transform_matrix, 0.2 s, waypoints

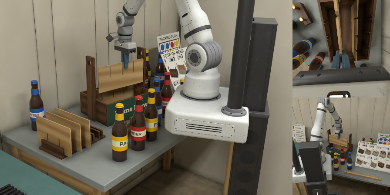R 457 -239 251, 0 0 -100, 84 -55 0, 5. Base. Camera -63 1393 733, 23 -91 -35, -97 -25 2
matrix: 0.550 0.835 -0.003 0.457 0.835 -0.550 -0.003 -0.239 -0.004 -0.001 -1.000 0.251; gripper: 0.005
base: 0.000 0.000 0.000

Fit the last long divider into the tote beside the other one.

matrix: 0.550 0.835 -0.001 0.456 0.835 -0.550 -0.004 -0.238 -0.004 0.001 -1.000 0.237; gripper: 0.000
